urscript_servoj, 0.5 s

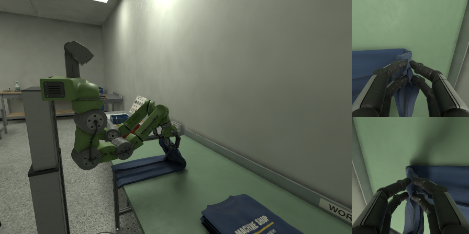R joints -14 -10 85 55 124 135 -39, 574 -102 997, 40 0 -92, -92 0 -40, 0, tips 18 -5 147, 18 11 147, -18 4 146, -18 -12 147. L joints -12 -3 72 65 118 144 -48, 581 113 997, 40 0 -92, 92 0 40, 0, tips 18 4 148, 18 -12 147, -18 -9 147, -18 7 148. Torso joints 652. Base. Camera 23 -1071 1435, 48 85 -22, 87 -49 3
servoj([-0.2426, -0.1813, 1.4880, 0.9516, 2.1650, 2.3494, -0.6762]) # right
rq_move(255) # right
set_thumb([0.018, -0.005, 0.147]) # right
set_index([0.018, 0.011, 0.147]) # right
set_middle([-0.018, 0.004, 0.146]) # right
set_ring([-0.018, -0.012, 0.147]) # right
servoj([-0.2096, -0.0563, 1.2591, 1.1370, 2.0609, 2.5100, -0.8336]) # left
rq_move(255) # left
set_thumb([0.018, 0.004, 0.148]) # left
set_index([0.018, -0.012, 0.147]) # left
set_middle([-0.018, -0.009, 0.147]) # left
set_ring([-0.018, 0.007, 0.148]) # left
set_torso([0.652])
set_base([0.000, 0.000, 0.0000])

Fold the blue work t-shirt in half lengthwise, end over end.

servoj([-0.2411, -0.1717, 1.4799, 0.9467, 2.1696, 2.3444, -0.6734]) # right
set_thumb([0.018, 0.030, 0.120]) # right
set_index([0.018, -0.037, 0.108]) # right
set_middle([-0.018, -0.041, 0.107]) # right
set_ring([-0.018, 0.037, 0.108]) # right
servoj([-0.2078, -0.0470, 1.2499, 1.1331, 2.0667, 2.5045, -0.8300]) # left
set_thumb([0.018, -0.033, 0.119]) # left
set_index([0.018, 0.038, 0.107]) # left
set_middle([-0.018, 0.037, 0.108]) # left
set_ring([-0.018, -0.042, 0.105]) # left
set_base([-0.148, 0.000, -0.0001])
